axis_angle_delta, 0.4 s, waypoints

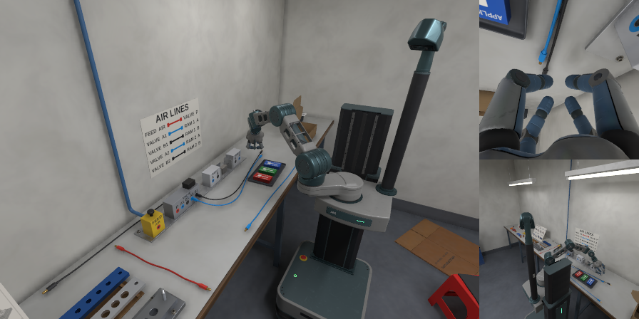R -231 -607 110, -54 -26 -80, -20 -88 42, 34, tips 0 -27 158, 27 0 157, 0 27 157, -26 0 157. Base. Camera 1150 93 822, -76 -45 -47, -51 86 -1

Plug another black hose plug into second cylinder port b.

position: -9.5 0.2 -1.0; rotation: -0.01 0.05 -1.00 10.5; gripper: 3.4; thumb: 0.0 0.0 0.0; index: 0.1 0.0 0.0; middle: 0.0 0.1 0.0; ring: 0.0 0.0 0.0
base: 0.0 0.0 0.0
